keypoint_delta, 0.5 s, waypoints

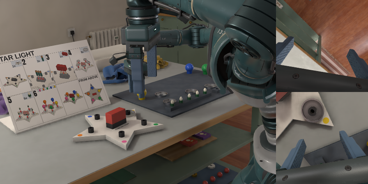R -28 463 1373, 0 100 0, -46 0 89, 70. L 5 234 777, 0 100 0, -26 0 -97, 110. Base. Camera 562, -2 32 95, 100 5 0

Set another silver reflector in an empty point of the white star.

R647498626462499489539500509 L500500500 B500500500
